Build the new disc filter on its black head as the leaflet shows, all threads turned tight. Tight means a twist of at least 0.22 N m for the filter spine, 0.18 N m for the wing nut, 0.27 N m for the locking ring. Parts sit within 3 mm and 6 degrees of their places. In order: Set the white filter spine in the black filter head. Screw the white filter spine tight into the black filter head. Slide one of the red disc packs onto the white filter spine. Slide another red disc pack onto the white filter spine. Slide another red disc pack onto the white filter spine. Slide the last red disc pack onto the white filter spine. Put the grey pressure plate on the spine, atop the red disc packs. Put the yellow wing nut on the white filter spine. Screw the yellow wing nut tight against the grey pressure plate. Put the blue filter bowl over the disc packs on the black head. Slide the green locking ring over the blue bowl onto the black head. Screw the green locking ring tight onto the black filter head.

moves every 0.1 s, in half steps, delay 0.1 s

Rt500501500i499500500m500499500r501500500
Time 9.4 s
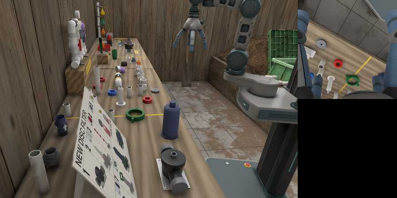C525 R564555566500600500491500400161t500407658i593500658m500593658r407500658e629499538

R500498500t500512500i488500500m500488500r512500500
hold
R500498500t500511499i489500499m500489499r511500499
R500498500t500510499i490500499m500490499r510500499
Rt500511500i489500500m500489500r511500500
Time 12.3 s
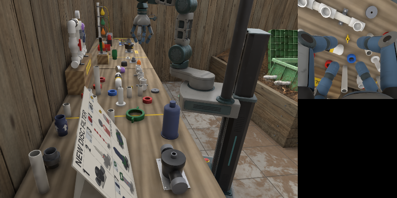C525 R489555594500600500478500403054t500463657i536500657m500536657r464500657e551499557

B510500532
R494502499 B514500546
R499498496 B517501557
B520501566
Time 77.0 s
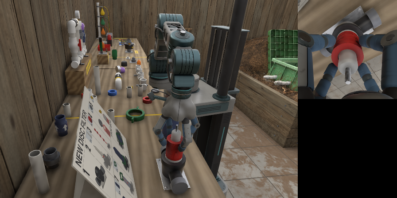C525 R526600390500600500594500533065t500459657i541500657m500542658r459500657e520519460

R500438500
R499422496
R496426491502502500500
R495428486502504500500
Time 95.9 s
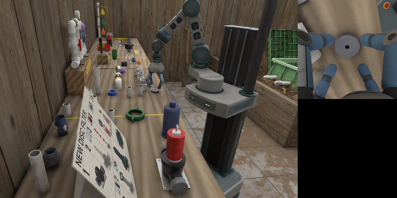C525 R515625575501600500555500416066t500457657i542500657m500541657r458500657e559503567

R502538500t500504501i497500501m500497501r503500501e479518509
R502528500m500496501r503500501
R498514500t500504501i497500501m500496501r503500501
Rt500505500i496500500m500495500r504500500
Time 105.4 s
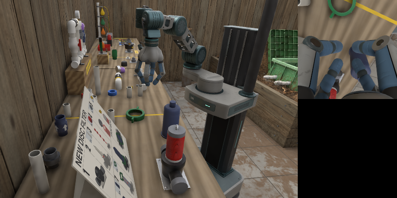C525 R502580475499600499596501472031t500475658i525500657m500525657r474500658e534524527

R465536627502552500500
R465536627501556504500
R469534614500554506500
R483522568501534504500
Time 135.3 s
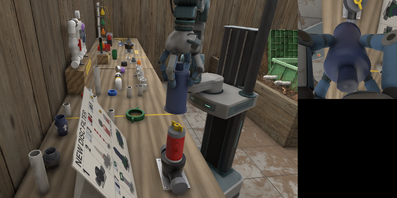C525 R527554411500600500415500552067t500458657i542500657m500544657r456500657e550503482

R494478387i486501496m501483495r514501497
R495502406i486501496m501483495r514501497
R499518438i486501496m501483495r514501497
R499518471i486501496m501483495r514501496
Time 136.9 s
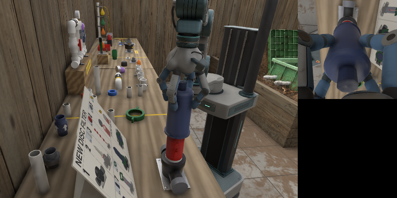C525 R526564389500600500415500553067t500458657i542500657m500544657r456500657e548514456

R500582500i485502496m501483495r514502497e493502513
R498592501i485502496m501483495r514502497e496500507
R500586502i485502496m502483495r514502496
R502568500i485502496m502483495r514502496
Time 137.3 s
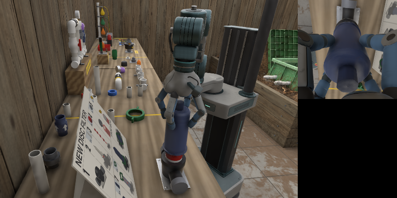C525 R526582389500600500415500553067t500458657i542500657m500544657r456500657e547514458

R500544502i485502496m502483495r514502496
R500520500i485502496m502483495r514502496
R500504500i485502496m502483495r513502496
Ri485502496m502484496r513502497
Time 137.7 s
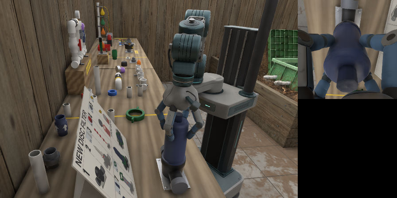C525 R526590389500600500415500553067t500458657i542500657m500544657r456500657e546515458

Ri485502496m502484496r513502497
Ri485502496m502484496r513502497
Rt500504499i493501498m501492498r507501498
Rt500499500i501500500m500499500r500500499
Rt500498500i502500500m500502500r498500500
Rt500496500i504500500m500504500r496500500
Rt500494500i506500500m500505500r495500500
Ri506500500m500505500r495500500
Ri504500500m500503500r498500501
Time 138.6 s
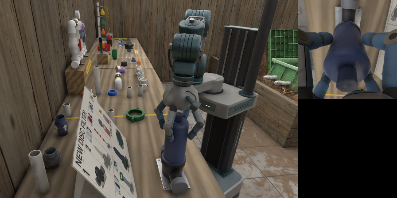C525 R526590389500600500415500553077t500452657i547500657m500548657r451500657e546515458

Rm500501500
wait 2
R500466500t500488500i513500500m500512500r488500500
R500434502t500476500i525500500m500524500r476500500
R498428508t500469501i534500501m500534500r466500500
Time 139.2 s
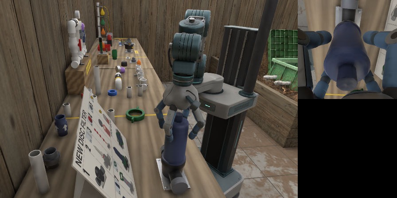C525 R526588389500600500415500553085t500448657i552500657m500552657r448500658e546514458

R497448518t500475501i527500501m500528500r472500500
R490470549500502500500t500484500i519500499m500519499r481500499
R482484586500504500500t500491499i509500499
R470496618500504500500
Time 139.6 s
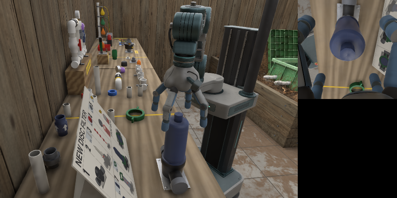C525 R525577393500600500415500553152t500415658i585500658m500585658r414500658e547511463

R461510630502504499500m500502500
R449530627504508499500
R440546621504512499500
R434560611504514499500
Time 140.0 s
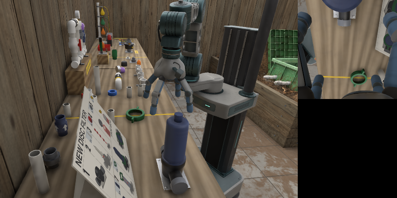C525 R518579419500600500417500556160t500411657i589500657m500589657r411500658e545504485

R430570604504514499500e472500553
R431576602504516499500e468504545
R433580603502518500500
R435578601502520500500
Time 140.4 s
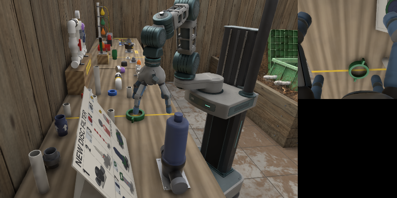C525 R504593441501600503424499565160t500410657i589500657m500590658r411500658e540503497

R437578602502520500500
R440576598502520500500
R446570591501520502500
R460558566501516502500
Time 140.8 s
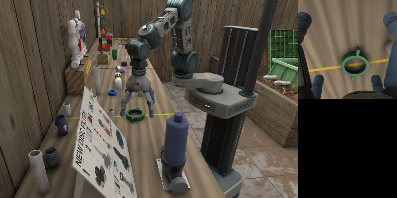C525 R491609462501600504434498575160t500410657i589500657m500590658r411500658e532504502

R477542540501510502500
R492524516
hold
hold
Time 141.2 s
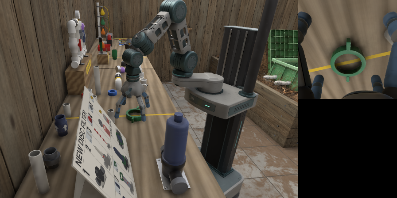C525 R485619472501600505440497580160t500410657i589500657m500590658r411500658e527506504

hold
hold
R499522496t500501500i499500500m500499500r501500500
R497544495t500504501i493500502m500494502r506500502
R497554495t500501500i499500500m500499500r501500500
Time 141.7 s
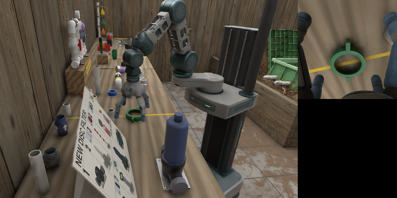C525 R485620472500600505440496580160t500411657i589500657m500589658r411500658e526507503

R499550498498500500500t500504501i495500501m500495501r505500501
R502538500t500499500i502500499m500501499r498500499
R500526500t500505499i496500499m500496499r504500499
R500514500t500510499i490500499m500490499r509500499
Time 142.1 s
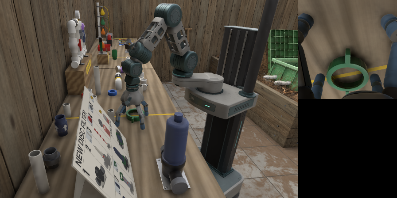C525 R484630471501600504440497580153t500414658i585500658m500585658r415500658e521511498

R500506500t500511500r511500500
Rt500501501i498500501m500497501r502500501
Rt500501501i496500502m500494502r506500502
Rt500504501i492500502m500489503r511500503
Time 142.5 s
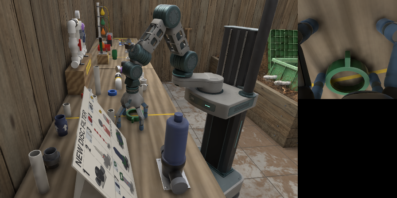C525 R484632471501600504440497580138t500423658i577500658m500580657r420500657e520512498

Rt500506501i490500502m500487502r513500502
Rt500507501i490500501m500486502r514500502
Rt500505500i493500500m500485501r515500501
Ri495500499
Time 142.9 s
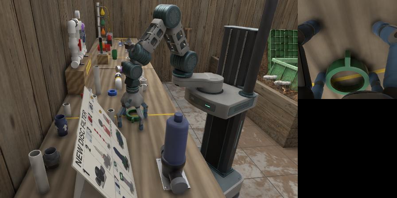C525 R484632471501600504440497580133t500427659i569500660m500579658r421500658e520512498

Rt500503499i496500499m500484501r516500501
Rt500504499i496500499m500483501r517500501
Rt500495498i510500498m500496499r504500499
Rt500494499m500495499r505500499
R500494498m500494500r506500500
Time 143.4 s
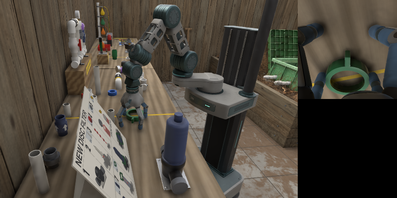C525 R484632471501600504440497580128t500432658i564500659m500579657r422500658e520512498

R506474493500498500500m500492501r508500500
R513452483500486500500t500499500m500491501r509500501
R523434465500460498500m500490501r510500501
R531426452500434498500m500489502
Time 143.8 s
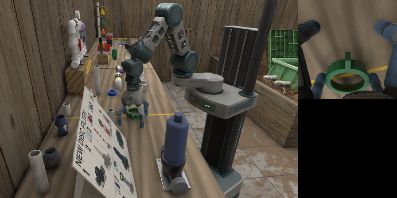C525 R486627470500600504437497578134t500427657i573500657m500579656r421500656e523509499

R534426447499410496500m500488502r511500502
R536430449499396496500r512500502
R533434451499390496500m500487502r513500502e524492512
R531436450499390496500m500486502r514500502
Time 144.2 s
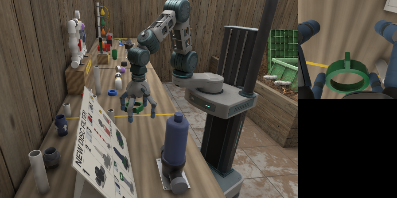C525 R492612460500600503404499529133t500426657i574500657m500578656r421500656e532505501

R531434452499390496500m500485502r515500502
R531434450499390496500r516500502
R533436451499390498500m500484502
R531436452499390498500m500483502r517500502
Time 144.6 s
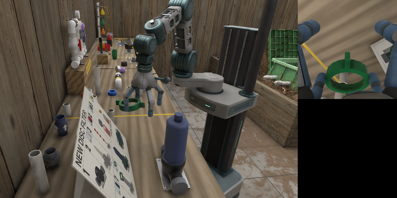C525 R499598449500600502413502452133t500426657i574500657m500578657r422500656e536504502

R531434450499390498500m500482502r518500502
R532434448499390498500r519500502
R532434448498390500500m500481502
R532432448498390500500m500480502r520500502
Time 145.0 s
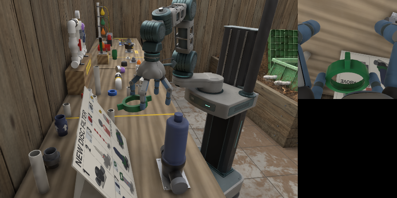C525 R506585439501600501473501404133t500426657i574500657m500578657r422500657e539503500

R533430444498392500500m500479502r521500502
R535430437498398500500
R543436422500416500500m500478502r522500502
R547448411500438502500m500477502r523500502
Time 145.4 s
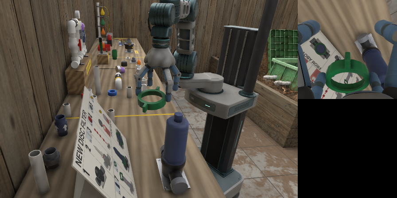C525 R512570427501600500548500413133t500426657i574500657m500578657r422500657e540504494

R553474406500460502500
R548496417500476500500m500476502r524500502
R533514444500488500500m500475502r525500502
R518520470e499514479
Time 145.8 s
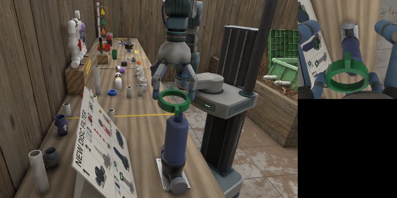C525 R523564409500600501575500434133t500426657i574500657m500578657r423500657e543508478

Rm500474501r526500501e495510497
R500504500498500500500m500473501r527500501
hold
Rm500472501r528500501
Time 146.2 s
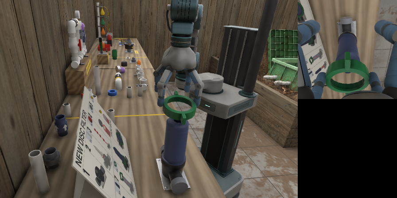C525 R525566406500600500576500435132t500426657i574500657m500577657r423500657e542510475

Rm500471501r529500501
hold
Rm500470500r530500501
R500508500
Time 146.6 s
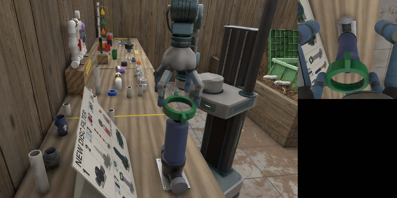C525 R525566405500600500576500435132t500426657i574500657m500577657r423500657e542510475

R501532504m500469500r531500500e489514510
R500556506m500469500r532500500e488520515
R499566506m500468500e493516513
R501562502r533500500e499504506
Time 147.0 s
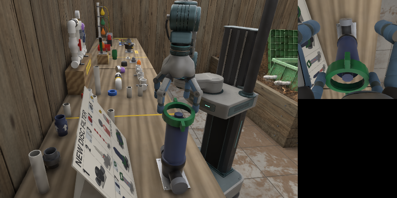C525 R525574406500600500576500435132t500426657i574500657m500577657r423500657e541512476

R502552499m500467500
R500544502498500501500r534500499
R500552502490500499500m500466499r535500499
R500566502482500499500
